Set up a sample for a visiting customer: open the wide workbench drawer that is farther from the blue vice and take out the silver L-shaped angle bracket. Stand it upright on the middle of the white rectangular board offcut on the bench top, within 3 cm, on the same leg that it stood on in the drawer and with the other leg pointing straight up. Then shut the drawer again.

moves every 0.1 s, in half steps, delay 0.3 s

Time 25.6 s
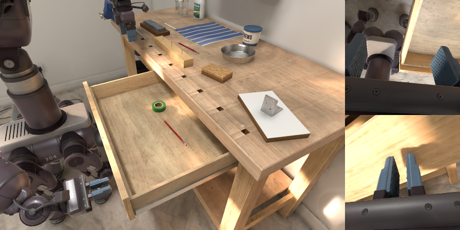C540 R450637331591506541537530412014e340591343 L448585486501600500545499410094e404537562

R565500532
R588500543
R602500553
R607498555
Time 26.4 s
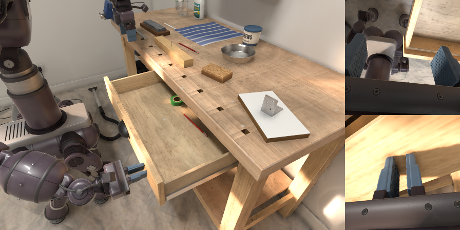C540 R477637345591505541537531412014e357598345 L448585486501600500545499410094e404537562

R607500555e597508523
R607498555e597510529
R609498557500500500500e602506536
R607498557502500499500e604500542
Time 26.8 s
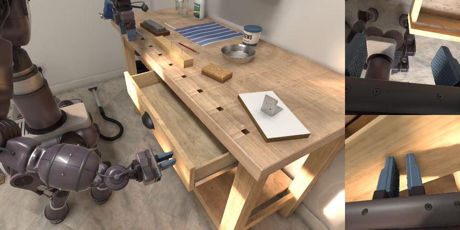C540 R499638356591505542538531413014e376601348 L448585486501600500545499410094e404536561

R599498552e598496544
R587498548
R568498537
R552498528
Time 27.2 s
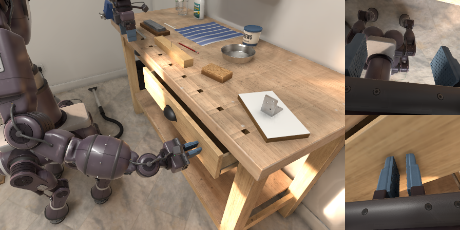C540 R520638366591504542538532413014e397602355 L448585486501600500545499410094e404536561

R538498523
R533498520
R525498517
R519498512
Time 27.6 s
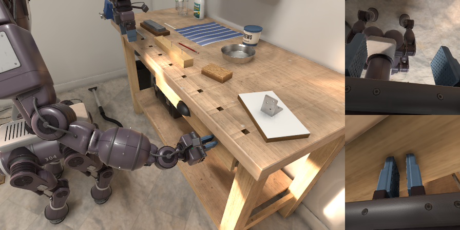C540 R533638372591505542538532413014e411601362 L448585486501600500545499410094e404536561

R513500508
R511500507
R510502505
R513502506
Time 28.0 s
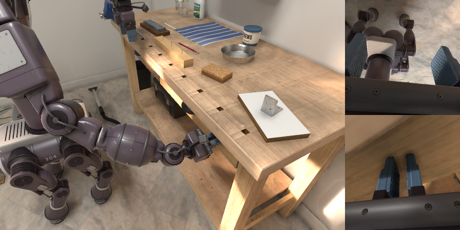C540 R537637375591504542538532413014e417600365 L448585486501600500545499410094e404536561

R513502506
hold
hold
R488502496
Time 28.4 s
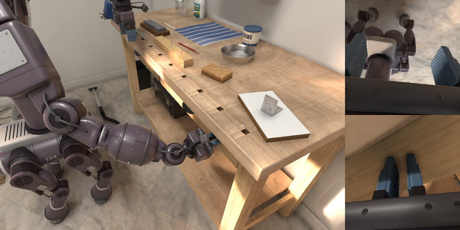C540 R538637375591504542539532413015e418599366 L448585486501600500545499410094e404536561

R462500482499500503540
R432494469499500503540
R415484464501500502540
R413480470500500500540
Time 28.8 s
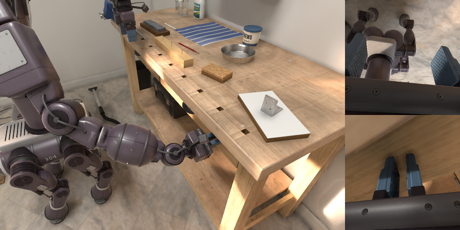C540 R536637375591504542539532413014e417600366 L449585486501600500545499410094e404536561

R421478475500500500534
R438480482
R457484486
R478492493
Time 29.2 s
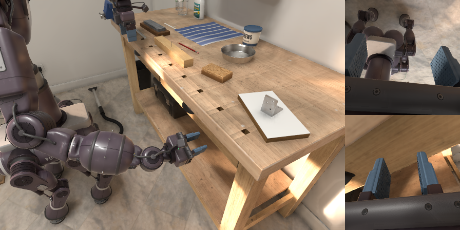C540 R519634368591505542538532413048e398602355 L448585486501600500545499410094e404536561

hold
R500500500
hold
hold
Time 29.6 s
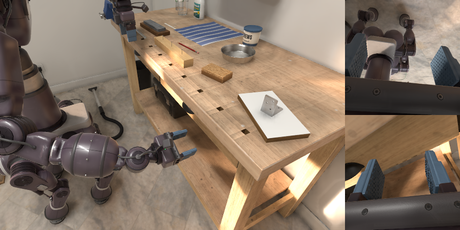C540 R511631365591505542538532413061e387601349 L448585486501600500545499410094e404536561

hold
hold
hold
hold
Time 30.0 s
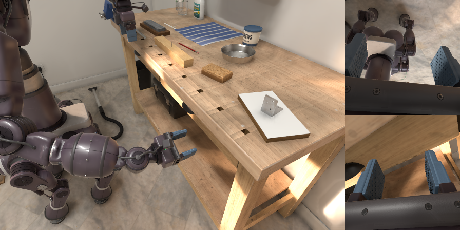C540 R511631365591505542538532413061e387601349 L448585486501600500545499410094e404536561

hold
hold
hold
hold
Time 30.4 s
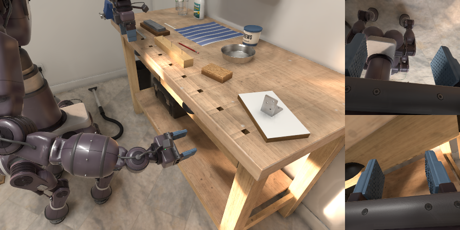C540 R511631365591505542538532413061e387601349 L448585486501600500545499410094e404536561

done
